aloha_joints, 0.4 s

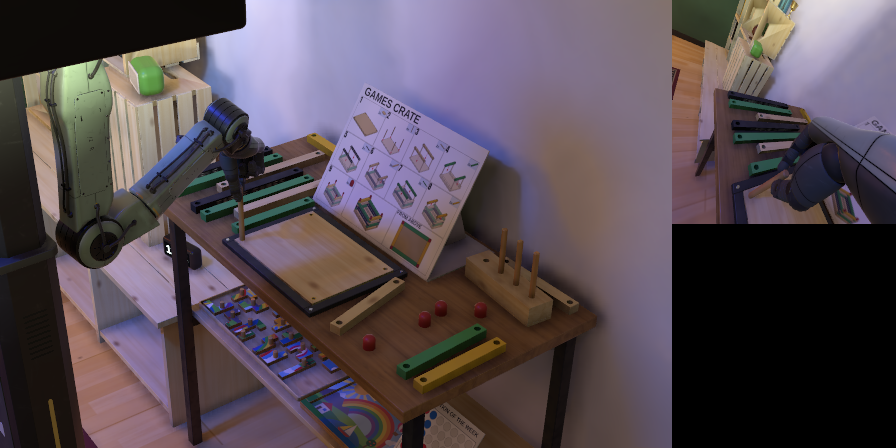R joints -5 -10 129 22 -87 -34, 444 123 143, 3 1 -100, 72 69 3, 5, tips 20 40 149, 22 73 150, 8 54 84, -14 51 75. Torso joints 745. Base. Camera -605 -1615 1289, 51 68 -52, 80 -60 0
[-0.082, -0.178, 2.254, 0.392, -1.517, -0.597, 0.04, 0.020, 0.040, 0.149, 0.022, 0.073, 0.150, 0.008, 0.054, 0.084, -0.014, 0.051, 0.075, 0.745, 0.000, 0.000, 0.000]

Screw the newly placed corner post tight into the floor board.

[-0.082, -0.178, 2.255, 0.392, -1.516, -0.597, 0.00, 0.008, 0.048, 0.148, 0.033, 0.065, 0.150, 0.008, 0.054, 0.084, -0.014, 0.051, 0.074, 0.745, 0.000, 0.000, 0.000]
